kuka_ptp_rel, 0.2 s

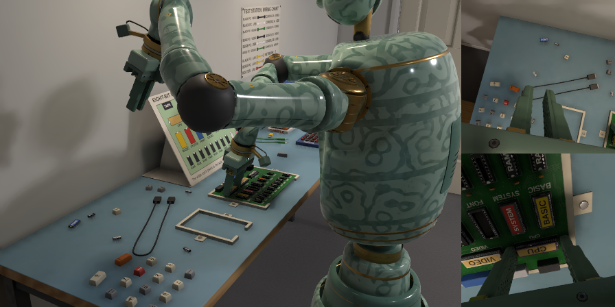R joints 98 2 -112 102 -138 86 83, 422 40 24, 24 0 -97, 1 100 0, 56. L joints 117 70 -77 116 129 -126 88, 490 365 337, 42 12 -90, 2 -99 -12, 14. Torso joints 263. Base. Camera -139 1121 574, 44 -83 -34, -89 -46 0

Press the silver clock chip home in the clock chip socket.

R: PTP_REL {A1 1.05, A2 0.10, A3 0.73, A4 0.44, A5 0.85, A6 0.75, A7 -0.53}
R: GRIP(64.2)
L: PTP_REL {A1 -0.24, A2 -0.08, A3 0.00, A4 -0.22, A5 -0.26, A6 0.20, A7 -0.26}
